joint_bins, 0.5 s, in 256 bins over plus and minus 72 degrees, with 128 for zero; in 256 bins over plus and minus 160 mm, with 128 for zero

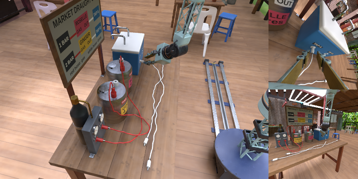R joints 5 62 112 -143 47 122, 918 -235 128, 60 -50 -62, 1 -78 63, 34. Torso joints 269. Camera 774 881 851, 16 -72 -68, -98 -22 1

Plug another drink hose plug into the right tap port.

129 124 129 149 125 140 50 128
